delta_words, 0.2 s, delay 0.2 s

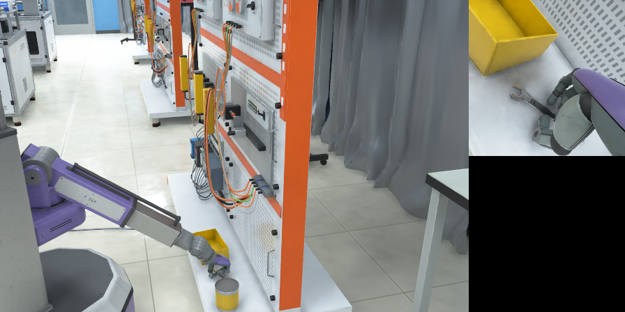R -76 1211 1654, 0 100 0, 77 0 64, 5, tips 18 30 104, 18 65 105, 6 36 87, -9 31 79, -18 32 70. Camera 1356, 0 37 93, 100 1 0

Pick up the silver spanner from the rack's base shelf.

R down 4 tipaway 0 close 3t500504500i500497499m500501500r500500500l501501500
